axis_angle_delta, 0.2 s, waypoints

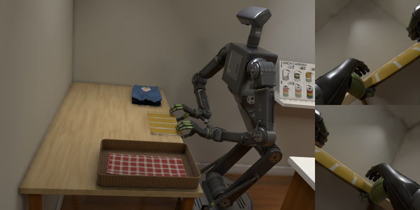R 371 -100 3, 86 5 -50, 50 4 86, 49, tips 15 15 124, 21 78 125, 4 78 126, -12 79 122, -28 81 109. L 372 111 3, 86 -6 -50, -50 4 -87, 49, tips 15 -15 125, 21 -79 125, 4 -79 125, -13 -79 122, -28 -80 109. Base. Camera 763 1481 722, -16 -91 -38, -98 12 13

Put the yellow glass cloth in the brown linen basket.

right position: 0.2 0.0 0.2; gripper: 2.7; thumb: 0.0 1.2 0.0; index: 0.0 -1.2 0.0; middle: 0.0 -1.0 0.0; ring: 0.0 -1.0 0.0; little: 0.0 -1.2 0.0
left position: 0.1 0.0 0.2; gripper: 2.7; thumb: 0.0 -1.2 0.0; index: 0.0 1.2 0.0; middle: 0.0 1.1 0.0; ring: 0.0 1.2 0.0; little: 0.0 1.0 0.0
base: 0.0 0.0 0.0
